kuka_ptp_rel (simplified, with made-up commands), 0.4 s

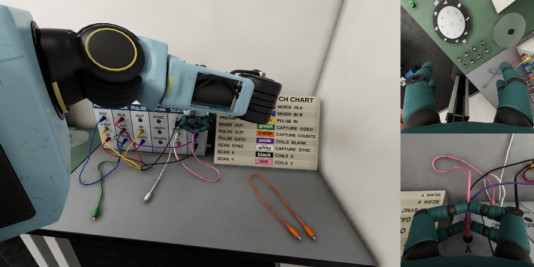R joints -40 70 36 102 74 -88 -55, 346 -528 144, 0 0 -100, 57 82 0, 0, tips 19 -5 108, 19 6 108, -19 11 107, -19 -10 107. L joints 125 16 -124 69 -50 84 -32, 547 106 361, 0 0 -100, 29 -96 0, 112, tips 19 66 131, 19 -66 131, -19 -66 131, -19 66 131. Torso joints 768. Base. Camera -256 -198 520, 76 -44 -48, -49 -87 3

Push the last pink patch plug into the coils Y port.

R: PTP_REL {A1 0.41, A2 0.68, A3 -0.77, A4 -0.76, A5 0.41, A6 0.51, A7 -0.12}
R: GRIP(0.4)
L: PTP_REL {A1 -0.04, A2 -0.08, A3 0.01, A4 -0.11, A5 0.01, A6 0.03, A7 -0.01}
